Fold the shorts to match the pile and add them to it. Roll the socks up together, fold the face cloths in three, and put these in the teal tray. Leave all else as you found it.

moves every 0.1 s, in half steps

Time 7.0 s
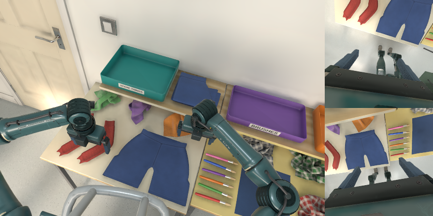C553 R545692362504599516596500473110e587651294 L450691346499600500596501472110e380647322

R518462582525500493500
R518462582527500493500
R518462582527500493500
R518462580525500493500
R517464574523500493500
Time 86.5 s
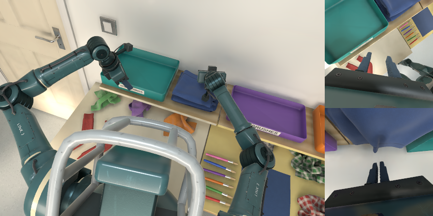C553 R565682439510556582401508507010e588664327 L477673408537592516539500408043e396643360

R492486459499482474500 L489518482497506507500
R492482455499480472504 L489520482497506507500
R489482451500478469500 L488522480498506509500
R491482451500480469500 L490522479498506509500
R491484451499480470500 L490520479497508507500
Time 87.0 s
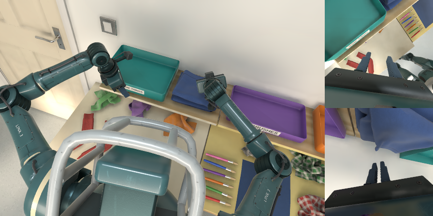C553 R562678427510554584406534490010e598662320 L474678403532594512534501406046e394644359

R489484453499480470505 L488520480497508507500
R489484453499478470500 L486522480497506507500
R489482451500478469503 L488522480497506507500
R491482451500480469500 L490520479497508507500
R491484453499480472503 L488520480498508509500
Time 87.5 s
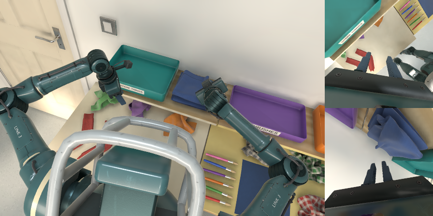C553 R559673414509551585423558473018e605658314 L471684397527596508527500404046e392646357

R489484453499480472500 L489522482498506509500e495496495
R489488453500480469503 L489524484498506509500
R486492458503478471500 L491524485497506507500
R487500462505478473504 L492526487497506507500
R484510468508476476500 L492528491499506506500
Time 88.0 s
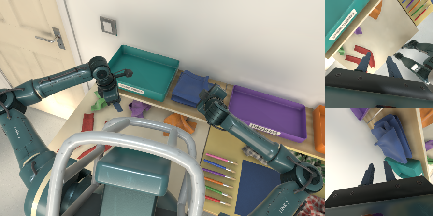C553 R556671402505548588448576461028e611654308 L468690393520598504522500402046e391646356

R482516471512474477504 L495530493499506506500
R482522471512474477500 L497530494499504506500
R480522471512476477503 L498530498
R481522473512476477500 L496528501499502504500
R481522473514474477504 L496528501499504504500
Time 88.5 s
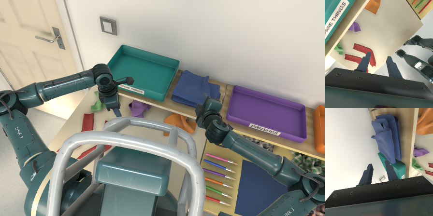C553 R551675394493538592475589462035e616658301 L467698392516599503518500402046e391648357

R480524471514474477500 L498530502499504506500
R478524471512474477504e509552470 L500530502501504506500
R479524473511476480500e497602464 L498526502501502504500
R485522474509480482500e488618459 L498524500499502504500
R487520476511480482504e484600458 L498524500499502504500
